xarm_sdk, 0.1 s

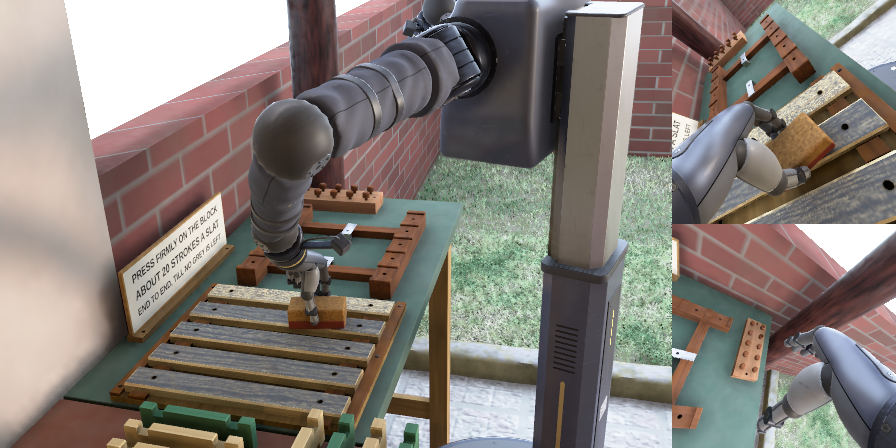R 406 -253 286, 0 0 -100, 100 0 0, 96, tips 15 -12 123, 21 106 124, 4 106 125, -13 107 122, -28 104 102. L 270 292 42, 0 0 -100, -28 96 0, 47, tips 26 -14 124, 23 -77 125, 5 -74 124, -10 -43 56, -22 -42 51. Base. Camera -423 1211 691, 52 -76 -39, -83 -55 -5
right.set_servo_cartesian([405.8, -252.6, 285.7, 179.8, -0.1, 89.9])
right.set_gripper_position(850)
right.move_thumb(14.9, -12.1, 123.1)
right.move_index(21.1, 105.7, 124.2)
right.move_middle(3.9, 106.3, 125.3)
right.move_ring(-12.5, 106.7, 121.6)
right.move_little(-28.2, 104.4, 102.2)
left.set_servo_cartesian([270.3, 292.4, 42.1, 179.9, -0.2, -163.8])
left.set_gripper_position(413)
left.move_thumb(26.3, -13.9, 124.0)
left.move_index(23.0, -77.4, 125.3)
left.move_middle(5.0, -73.7, 124.5)
left.move_ring(-9.9, -43.3, 55.7)
left.move_little(-21.8, -42.0, 50.8)
base.move(0.0, 0.0, 0.0)

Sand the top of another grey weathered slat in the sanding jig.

right.set_servo_cartesian([408.5, -251.5, 284.8, 180.0, 0.0, 89.9])
left.set_servo_cartesian([366.5, 320.7, 35.0, 179.9, 0.1, -163.8])
left.set_gripper_position(280)
left.move_thumb(20.3, -58.9, 109.0)
left.move_index(21.7, -55.1, 120.1)
left.move_middle(4.9, -55.0, 117.7)
left.move_ring(-10.0, -42.7, 55.9)
left.move_little(-21.4, -41.6, 51.2)
base.move(0.1, 0.0, 0.0)
